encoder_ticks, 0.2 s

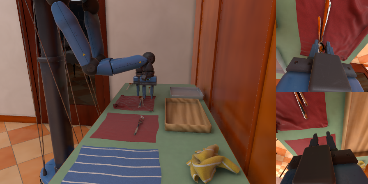R joints -21 15 87 0 -102 -69, 495 -54 97, 0 0 -100, 100 1 0, 30. L joints -16 1 97 0 -98 -73, 430 112 58, 0 0 -100, -100 -1 0, 26. Torso joints 728. Base. Camera 597 -1183 468, -14 95 -29, 99 14 -1
1807,2215,3042,2050,886,1259,30,1861,2062,3155,2049,927,1215,26,728,0,0,2048

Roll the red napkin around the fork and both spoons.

1802,2218,3032,2051,893,1263,30,1864,2063,3188,2049,892,1212,26,728,0,0,2048
